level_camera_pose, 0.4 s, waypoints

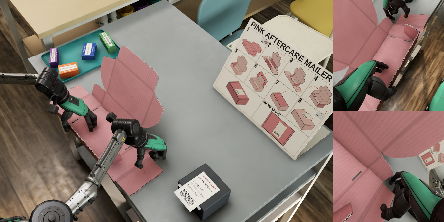R -57 1054 638, -4 95 -31, 74 24 63, 41, tips 15 9 117, 15 85 118, 6 44 74, -10 40 66, -22 39 60. L -325 1038 767, -29 95 -14, -93 -31 -20, 71, tips 20 -25 124, 21 -106 124, 3 -115 123, -12 -107 122, -28 -104 102. Base. Camera 1895, 0 78 63, 100 0 0
R486764409496595469574524563041t500500500i500500500m500500500r500500500l500500500 L419760442471595486407469480071t500500500i500500500m500500500r500500500l500500500 B500500500

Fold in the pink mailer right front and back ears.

R481767404495594467578524558040r500500501l500500499 L420763443466593485408463484074t499498500i500501501m500491499 B499500500
